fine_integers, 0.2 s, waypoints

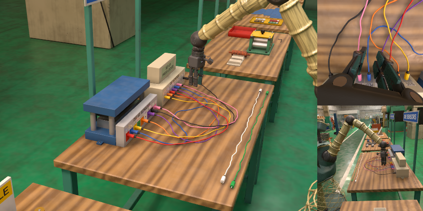R 525 -711 948, 1 0 -100, 86 50 1, 29. Base. Camera 1402 1055 1715, -32 -85 -42, -94 35 2
52520,-71138,94757,15614,27127,48,2887,0,0,0

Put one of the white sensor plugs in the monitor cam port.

46415,-70469,94503,18304,25496,65,3966,9,0,4
